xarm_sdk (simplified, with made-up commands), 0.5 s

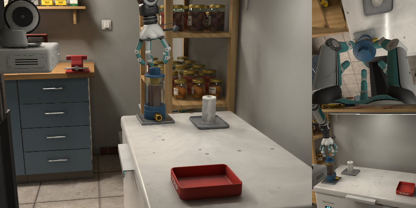R 553 128 256, 12 3 -99, -88 -46 -12, 83, tips 0 -49 147, 48 -15 146, 29 40 146, -29 40 146, -48 -15 146. Base. Camera 315 -1400 445, 15 96 -23, 99 -16 0
arm.set_servo_cartesian([552.6, 127.9, 256.1, -172.9, -1.6, -62.7])
arm.set_gripper_position(445)
arm.move_thumb(0.0, -49.2, 146.5)
arm.move_index(47.7, -15.4, 146.2)
arm.move_middle(28.9, 40.2, 146.3)
arm.move_ring(-28.9, 40.1, 146.3)
arm.move_little(-47.7, -15.4, 146.2)
base.move(0.0, 0.0, 0.0)

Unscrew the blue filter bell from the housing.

arm.set_servo_cartesian([551.0, 128.2, 231.2, -177.6, -0.6, -62.6])
arm.set_gripper_position(352)
arm.move_thumb(0.0, -39.5, 146.5)
arm.move_index(40.4, -13.1, 146.3)
arm.move_middle(23.6, 32.7, 146.3)
arm.move_ring(-24.7, 33.8, 146.3)
arm.move_little(-40.4, -13.1, 146.3)
base.move(-0.1, 0.2, 0.0)
